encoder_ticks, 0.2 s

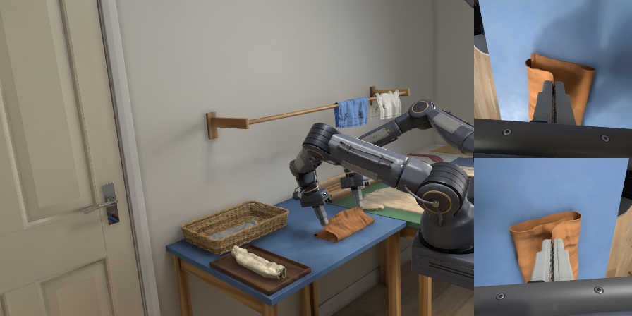R joints 13 63 30 70 144 -74 -63, 534 -129 69, -28 17 -95, -96 0 28, 2. L joints 10 64 30 70 145 -72 -60, 532 101 70, -27 -18 -95, 96 0 -27, 2. Torso joints 525. Base. Camera -386 1241 631, 76 -62 -20, -65 -76 -9
2191,2766,2384,2839,3691,1208,1335,2,2163,2774,2386,2846,3696,1226,1366,2,525,0,0,2048

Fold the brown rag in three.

2181,2808,2386,2765,3701,1139,1319,4,2156,2815,2390,2773,3707,1158,1348,4,525,0,0,2048
